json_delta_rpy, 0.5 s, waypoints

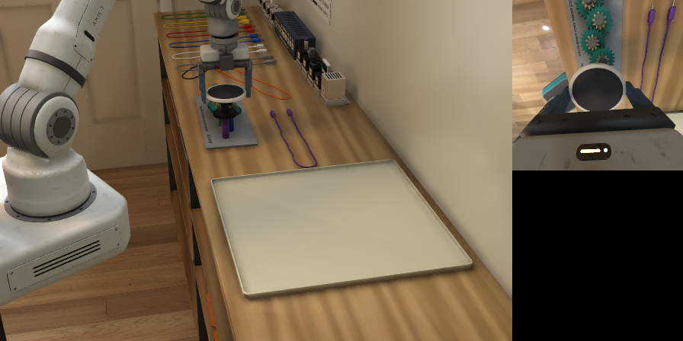R 609 186 131, 0 0 -100, 86 -50 0, 98. Base. Camera -367 -1116 837, 55 67 -49, 77 -64 -1

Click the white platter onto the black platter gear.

{"arm": {"position": {"x": 0.3, "y": 4.8, "z": -9.0}, "rotation": {"roll": 0.3, "pitch": -0.1, "yaw": 0.0}, "grip": 0.82}}
